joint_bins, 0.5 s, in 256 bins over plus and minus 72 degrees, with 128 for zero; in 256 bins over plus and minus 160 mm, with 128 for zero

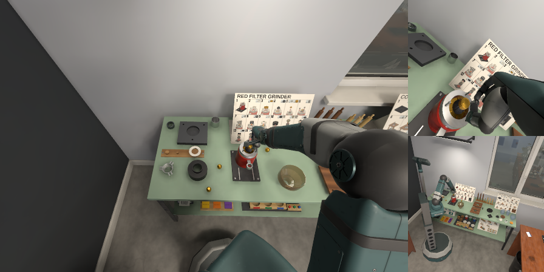R joints -45 34 111 -1 0, 451 410 188, 0 -1 -100, 71 71 -1, 3, tips 18 33 106, 18 58 108, 7 44 68. Torso joints 719. Base. Head 49 54. Camera -13 228 861, 38 44 -81, 76 -65 0

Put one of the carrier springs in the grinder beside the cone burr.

127 140 113 131 128 0 128 128 128 128 128 128 128 128 128 128 128 128 128 128 128
